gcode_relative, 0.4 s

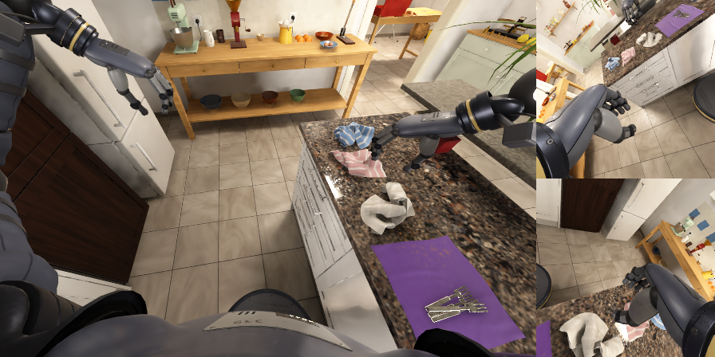R 453 -258 233, 0 1 -100, 51 86 0, 55, tips 15 11 124, 21 82 125, 4 82 125, -13 82 122, -28 84 109. L 492 319 313, 0 0 -100, -34 94 0, 30, tips 15 -25 124, 21 -69 125, 4 -69 125, -12 -70 122, -28 -72 109. Base. Head 6 52. Camera 125 8 544, 62 6 -78, 10 -100 0

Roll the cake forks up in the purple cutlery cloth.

M100 (base) 0.0 0.0 -1.1
